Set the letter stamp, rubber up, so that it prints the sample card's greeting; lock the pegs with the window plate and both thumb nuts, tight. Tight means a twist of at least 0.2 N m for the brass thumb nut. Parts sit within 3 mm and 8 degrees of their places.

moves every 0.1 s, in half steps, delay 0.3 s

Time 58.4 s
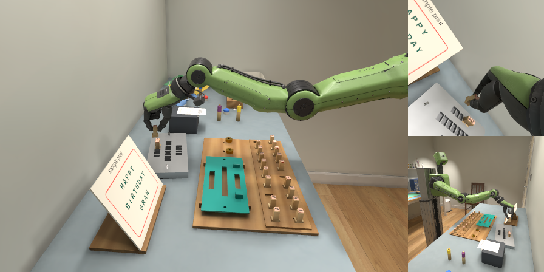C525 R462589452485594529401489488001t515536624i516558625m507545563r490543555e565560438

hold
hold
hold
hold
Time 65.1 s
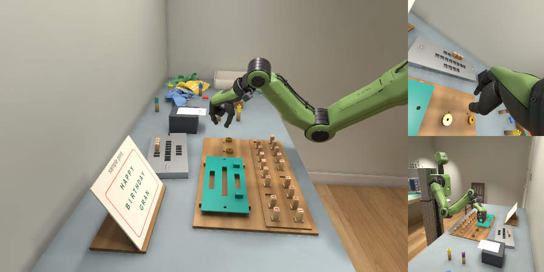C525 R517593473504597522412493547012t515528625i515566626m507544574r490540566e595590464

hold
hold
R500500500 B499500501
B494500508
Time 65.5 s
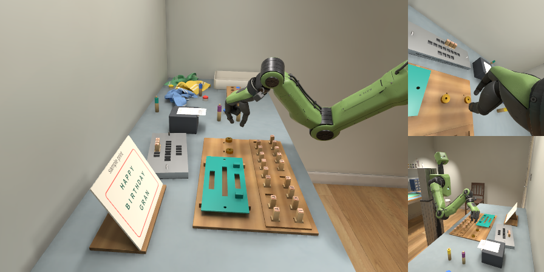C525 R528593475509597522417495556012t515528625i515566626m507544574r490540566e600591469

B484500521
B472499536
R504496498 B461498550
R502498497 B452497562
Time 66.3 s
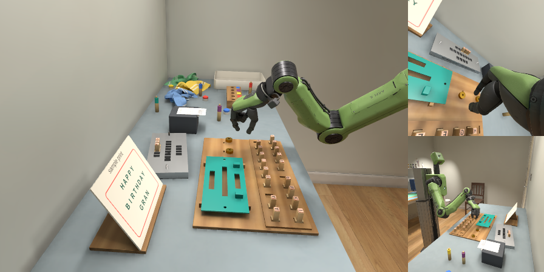C525 R532593457507597523410496544012t515528625i515566626m507544574r490540566e604591461

B446496568
B452497560
B461498548
R497502500 B471499534
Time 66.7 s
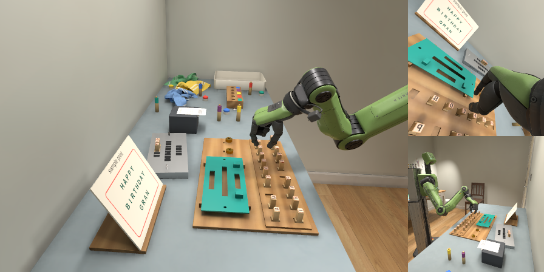C525 R544593432502597524403496523012t515528625i515566626m507544574r490540566e613591451

B483499521
R497502500500502500500
hold
hold
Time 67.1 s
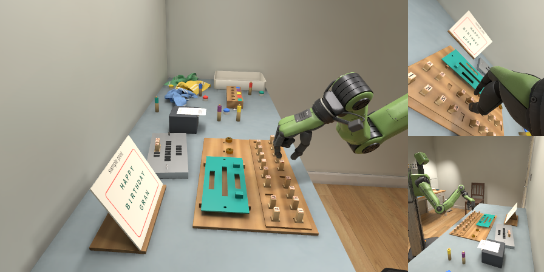C525 R556593417498597524400496508012t515528625i515566626m507544574r490540566e621591446

R500500500
hold
hold
hold
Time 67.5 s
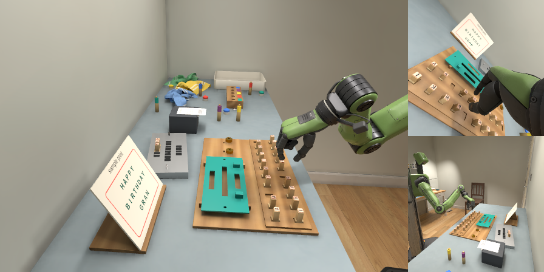C525 R556593416498597524400496507012t515528625i515566626m507544574r490540566e621591446

hold
hold
hold
hold
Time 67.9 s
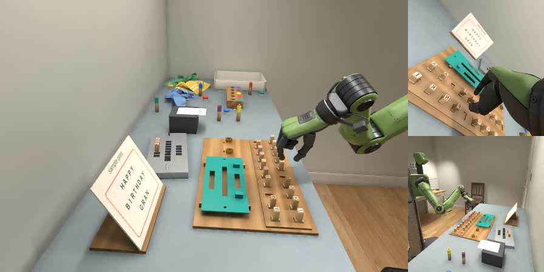C525 R556593416498597524400496507012t515528625i515566626m507544574r490540566e621591446

R504526501t500499500i500501500
R508550503
R508558503497500500500
R504550501
R503546500
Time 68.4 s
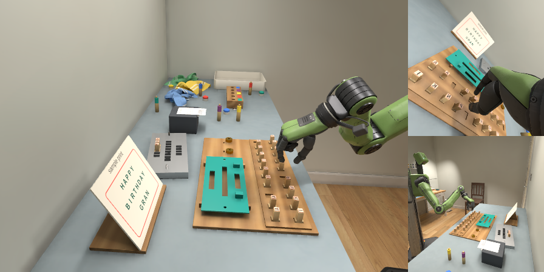C525 R557597416498597524400496507012t515528625i515566626m507544574r490540566e622592447

R503538500497500500500
R502530501
R500522500
hold
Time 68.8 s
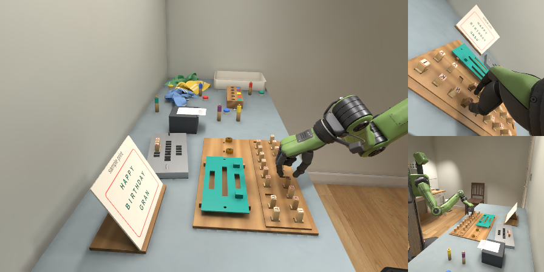C525 R558607416498597523400496507013t515527625i515566626m506544575r490540566e628596450

hold
R501500498
hold
R500500500500500500500
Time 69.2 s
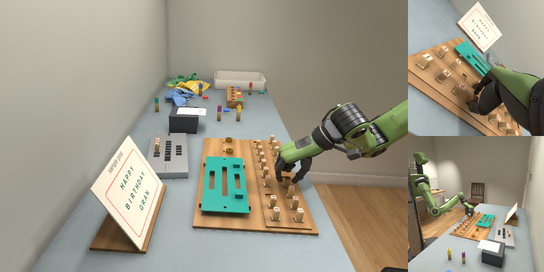C525 R558611416498598522400496507013t515527625i515566626m506544575r490540566e630597451

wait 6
Rt500506500i500494500
hold
Rt500506500i501493500
Rt500505500i501493500
Rt500505500i501493500
Rt501504499i501496499
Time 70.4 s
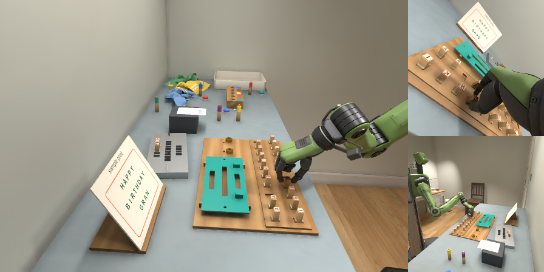C525 R558611416498598522400496507007t515532625i515562626m506544575r490540566e630597451

Rt501509496i501491496m500500498r500500498
Rt502515494i502486494m500500497r500500497
R500488500m500500497r500500497
R501468498503500500500m500500497r500500497
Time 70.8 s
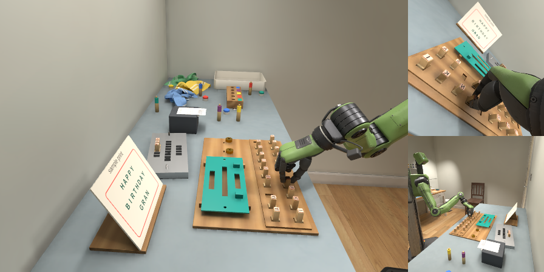C525 R558611416497598522400496507002t515534625i516558627m506544575r490540566e630597451

R499444494504496501500m500500497r500500497
R497426488507490500500m500500497r500500497
R488418470506482502500
R479422446500476503500m500500497r500501497
